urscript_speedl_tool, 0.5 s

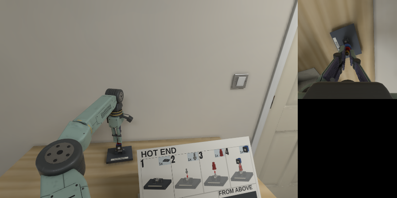R -165 456 617, 0 100 0, 16 0 99, 11. Base. Camera 1372, 0 35 94, 100 0 0

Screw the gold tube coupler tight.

speedl(in_tool([-0.001, 0.000, 0.000, -0.01, 0.00, 2.04]), a=5)
rq_move(255)
set_base([0.000, 0.000, 0.000])
